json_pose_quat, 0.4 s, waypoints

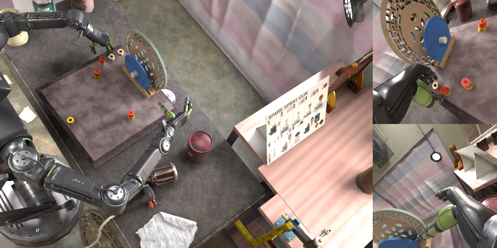R 663 -249 1074, 39 89 -24, 92 -38 9, 96, tips 15 -12 123, 21 106 124, 4 106 125, -13 107 122, -28 104 102. L 574 193 968, 0 0 -100, -80 60 0, 42, tips 14 -18 125, 21 -76 126, 4 -75 125, -12 -75 122, -28 -78 110. Base. Camera 39 -782 2452, 39 27 -88, 79 -59 17
{"right": {"position": [0.663, -0.249, 1.074], "rotation": [0.310, -0.640, -0.461, -0.531], "gripper": 0.096, "thumb": [0.015, -0.012, 0.123], "index": [0.021, 0.106, 0.124], "middle": [0.004, 0.106, 0.125], "ring": [-0.013, 0.107, 0.122], "little": [-0.028, 0.104, 0.102]}, "left": {"position": [0.574, 0.193, 0.968], "rotation": [0.002, 0.447, -0.894, 0.000], "gripper": 0.042, "thumb": [0.014, -0.018, 0.125], "index": [0.021, -0.076, 0.126], "middle": [0.004, -0.075, 0.125], "ring": [-0.012, -0.075, 0.122], "little": [-0.028, -0.078, 0.110]}, "base": [0.000, 0.000, 0.000]}

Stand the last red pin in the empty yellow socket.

{"right": {"position": [0.663, -0.250, 1.073]}, "left": {"position": [0.575, 0.196, 0.962], "rotation": [0.001, 0.448, -0.894, -0.001], "thumb": [0.015, -0.018, 0.125], "middle": [0.004, -0.076, 0.125]}}
